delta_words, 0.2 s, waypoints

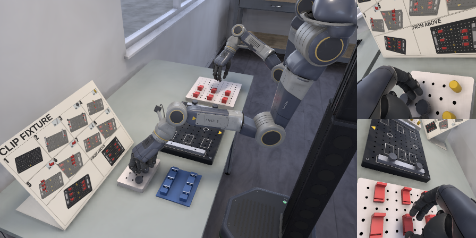R 231 627 1223, 0 100 0, -77 0 -64, 25, tips 15 27 124, 24 66 125, 7 67 125, -10 40 66, -22 39 60. L -111 681 646, 0 100 0, 91 0 41, 33, tips 15 -23 125, 24 -70 125, 7 -71 125, -10 -40 66, -21 -39 59. Base. Camera 709, 1 59 81, 100 -1 0

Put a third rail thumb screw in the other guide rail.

R right 0 open 1t500500500i500500501m500499500r500500500l500500500 L down 12 tipaway 0t500500500m500500500r500500500l500500500 B500500500
